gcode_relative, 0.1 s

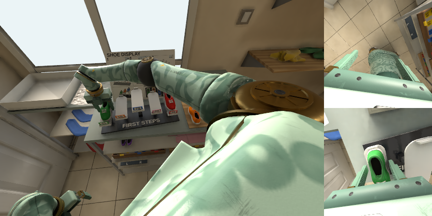R 611 -186 909, 0 -1 -100, -63 -77 1, 60. L 377 166 768, 0 0 -100, 0 -100 0, 110. Base. Head -50 49. Camera 104 -59 1407, 42 -50 -76, -76 -65 0

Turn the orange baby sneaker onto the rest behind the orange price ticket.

T1 G91 G1 X-0.5 Y-0.8 Z13.2
